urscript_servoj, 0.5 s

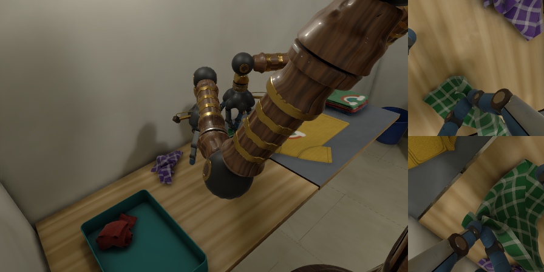R joints 35 43 -87 90 36 -87 -38, 667 -65 151, 13 0 -99, -1 100 0, 0, tips 0 -2 180, 115 0 177, 5 14 180, -123 0 175. L joints 37 26 -69 94 21 -96 -118, 661 116 152, 13 0 -99, 88 46 11, 0, tips 0 -4 174, 116 0 177, 0 -21 174, -128 0 172. Torso joints 598. Base. Camera -43 625 778, 67 -48 -57, -63 -78 -8
servoj([0.6078, 0.7440, -1.5180, 1.5775, 0.6362, -1.5253, -0.6561]) # right
rq_move(255) # right
set_thumb([0.000, -0.002, 0.180]) # right
set_index([0.115, 0.000, 0.177]) # right
set_middle([0.005, 0.014, 0.180]) # right
set_ring([-0.123, 0.000, 0.175]) # right
servoj([0.6482, 0.4606, -1.1971, 1.6333, 0.3622, -1.6774, -2.0595]) # left
rq_move(255) # left
set_thumb([0.000, -0.004, 0.174]) # left
set_index([0.116, 0.000, 0.177]) # left
set_middle([0.000, -0.021, 0.174]) # left
set_ring([-0.128, 0.000, 0.172]) # left
set_torso([0.598])
set_base([0.000, 0.000, 0.0000])

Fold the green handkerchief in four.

servoj([0.7200, 0.7622, -1.5860, 1.9260, 0.4620, -1.6382, -0.5063]) # right
set_thumb([0.000, 0.033, 0.155]) # right
set_index([0.115, 0.000, 0.178]) # right
set_middle([0.000, -0.032, 0.141]) # right
set_ring([-0.129, 0.000, 0.171]) # right
servoj([0.8258, 0.3873, -1.2966, 1.9830, 0.1926, -1.7550, -2.1014]) # left
set_thumb([0.000, -0.026, 0.156]) # left
set_middle([0.000, 0.011, 0.151]) # left
set_ring([-0.129, 0.000, 0.171]) # left
set_torso([0.596])
set_base([0.000, 0.000, -0.0003])
